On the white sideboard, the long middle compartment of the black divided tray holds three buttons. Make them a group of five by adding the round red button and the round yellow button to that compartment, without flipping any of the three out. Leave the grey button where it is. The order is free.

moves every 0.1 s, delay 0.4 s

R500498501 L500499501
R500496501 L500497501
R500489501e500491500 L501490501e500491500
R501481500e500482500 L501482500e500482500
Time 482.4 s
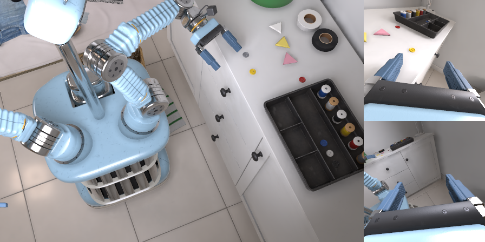C567 R386759282597523503500512401094e335744360 L541763413567530432430493429094e449735395

R501475500e500477500 L501475501e500477500
R501473501e500478500 L500473501e500478500
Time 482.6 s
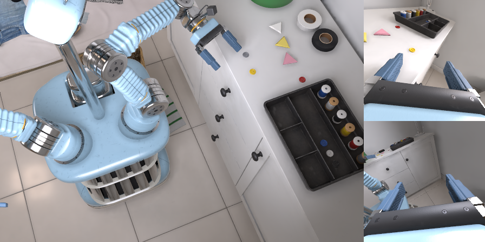C567 R386759282597523503500513401094e335744360 L541763413567530432430493429094e449735395

R500473501e500478500 L500474501e500479500
R500477501e500479500 L500478500e500479500
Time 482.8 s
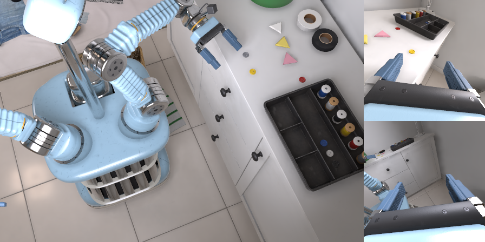C567 R386756282597523503500513401094e335742361 L541760413567530432430493429094e448734395

R501479501e500479500 L500480500e500479500
R501483501e500479500 L501484501e501479500
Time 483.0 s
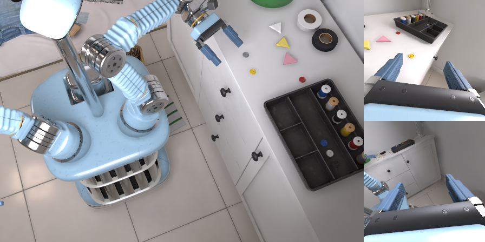C567 R386751282597523503500512401094e335738360 L541754413567530432430493429094e448729395

R500491501e500486500 L501491501e501485501
R500497500
